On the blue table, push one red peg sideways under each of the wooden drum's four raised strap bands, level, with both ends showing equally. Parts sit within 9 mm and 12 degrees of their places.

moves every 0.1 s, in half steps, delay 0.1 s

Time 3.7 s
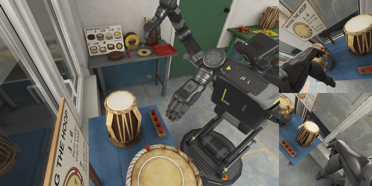C542 R515587453498600498415497447072t515488623i515605624m506544574r490540566l479539560e574594505 L538611347500600500584500554096t515512623i521394624m504394625r487393622l472396602e612583304

R477480491487508522500
R474476489483510527500
R471468490478510533500e497530512
R471458487474508538500e496534514
R472446485471508543500e493538512
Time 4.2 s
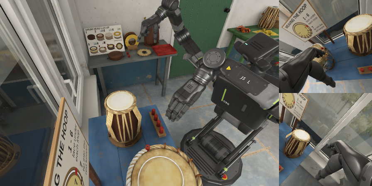C542 R508582451478597487415475455072t515488623i515605624m506544574r490540566l479539560e574599507 L538612348500600500584500554096t515512623i521394624m504394625r487393622l472396602e612583304

R476436481469506547500e491540511
R482428480464504551500e488544509
R488418477462502554500e483548508
R495418478461500553500e482546506
R497422477461498549500e488538504
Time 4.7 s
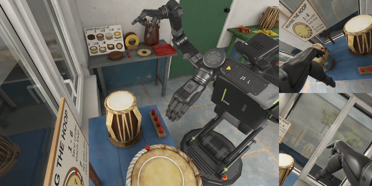C542 R500566445442573465432432471072t515488623i515605624m506544574r490540566l479539560e572608510 L538611348500600500584500554096t515512623i521394624m504394625r487393622l472396602e612583304

R493436477462494543500e492534505
R487454476465492535500e497528505
R486470477468488530500e500522504
R490482475472484527500e501522505
R494490471474480527500e501522505
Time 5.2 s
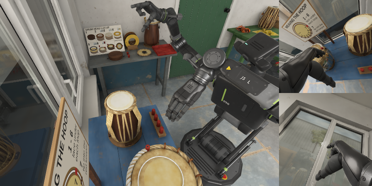C542 R496550438425532442463407496072t515488623i515605624m506544574r490540566l479539560e571614511 L538612347500600500584500554096t515512623i521394624m504394625r487393622l472396602e612583304

R499498467479476527500e496522502
R502506462484470530500e489524498
R505516454491466534500e480530495
R509530442499462537500e470532489
R520546428505458538500e462528482
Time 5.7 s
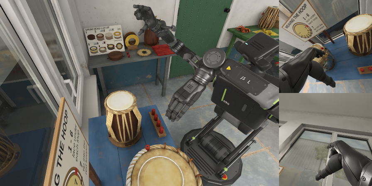C542 R496551428437505422488401503072t515488623i515605624m506544574r490540566l479539560e569620511 L538611348500600500584500554096t515512623i521394624m504394625r487393622l472396602e612583304

R533566415514452534500e460526481
R542582411520448533500e458524477
R555598409531446530500
R565618408538444530500
R574634414544444531500e459514471 Le500500504
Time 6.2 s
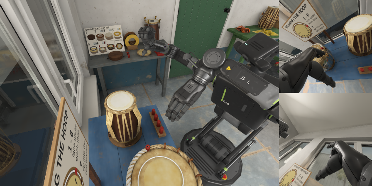C542 R505567409469504405515402491072t515488623i515605624m506544574r490540566l479539560e559627506 L537612347500600500584500554096t515512623i521394624m504394625r487393622l472396602e612583304

R579646419550446537500e459506471
R590656428556446550500e460498469
R587664441557448556500e459496463
R571648464553454556500e464494467
R560638482549456553500e469488470
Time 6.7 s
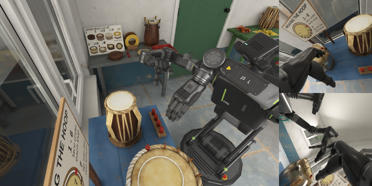C542 R527609390506545411561428468072t515488623i515605624m506544574r490540566l479539560e550628498 L538611347500600500584500554096t515512623i521394624m504394625r487393622l472396602e612582304

R548630499548456552500e470484468
R535614512546458547500e474482470
R523602523543462540500e477482472
R513588529541464537500e481482477
R505572534539470533500e482482475
